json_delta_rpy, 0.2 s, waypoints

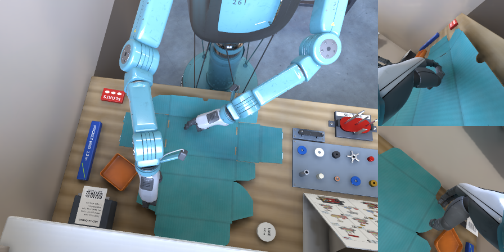R 668 -364 115, -16 5 -99, 93 -33 -17, 48, tips 15 16 125, 21 79 125, 4 79 125. L 459 -187 6, 1 -10 -100, -12 99 -10, 0, tips 33 -78 95, 28 -110 121, 5 -40 64. Base. Camera 785 -275 969, -33 4 -94, 11 99 0

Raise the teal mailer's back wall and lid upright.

{"right": {"position": {"x": 21.1, "y": -16.4, "z": -11.6}, "rotation": {"roll": -0.1, "pitch": -1.4, "yaw": -1.4}, "grip": 0.52, "thumb": {"thumb_x": 0.0, "thumb_y": -1.5, "thumb_z": 0.0}, "index": {"index_x": 0.0, "index_y": 1.3, "index_z": 0.0}, "middle": {"middle_x": -0.2, "middle_y": 0.2, "middle_z": 0.0}}, "left": {"position": {"x": 0.2, "y": -1.0, "z": -15.0}, "rotation": {"roll": -0.1, "pitch": 0.0, "yaw": 0.0}, "thumb": {"thumb_x": 0.0, "thumb_y": 0.1, "thumb_z": 0.0}, "index": {"index_x": -0.1, "index_y": -0.5, "index_z": 0.0}, "middle": {"middle_x": 0.0, "middle_y": 0.0, "middle_z": -0.1}}}
